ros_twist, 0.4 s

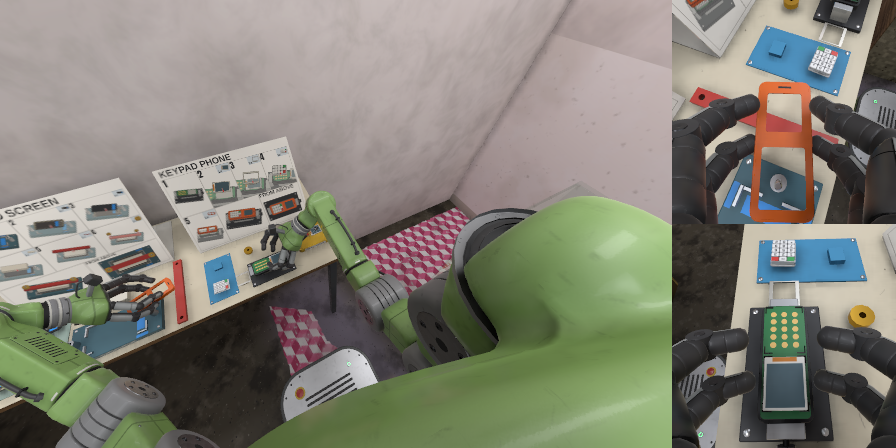R 494 11 63, 0 76 -65, 100 0 0, 46, tips 18 -31 131, 18 31 131, -18 30 130, -18 -30 130. L 509 330 110, 24 -65 -72, -94 -34 0, 37, tips 18 27 147, 18 -27 147, -18 -29 147, -18 29 147. Base. Camera 99 -31 719, 52 -26 -81, -45 -89 0

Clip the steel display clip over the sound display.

right_twist: {linear: {x: 0.002, y: 0.123, z: 0.037}, angular: {x: -0.07, y: 0.00, z: 0.00}}
right_gripper: {position: 0.049}
right_thumb: {thumb_x: 0.000, thumb_y: -0.003, thumb_z: 0.001}
right_index: {index_x: 0.000, index_y: 0.006, index_z: 0.003}
right_middle: {middle_x: 0.000, middle_y: 0.004, middle_z: 0.005}
right_ring: {ring_x: 0.000, ring_y: -0.004, ring_z: 0.003}
left_twist: {linear: {x: 0.000, y: 0.000, z: 0.000}, angular: {x: 0.00, y: 0.00, z: 0.00}}
left_gripper: {position: 0.038}
left_thumb: {thumb_x: 0.000, thumb_y: 0.000, thumb_z: 0.000}
left_index: {index_x: 0.000, index_y: 0.000, index_z: 0.000}
left_middle: {middle_x: 0.000, middle_y: 0.000, middle_z: 0.000}
left_ring: {ring_x: 0.000, ring_y: 0.000, ring_z: 0.000}
cmd_vel: {linear: {x: 0.000, y: 0.000}, angular: {z: 0.000}}
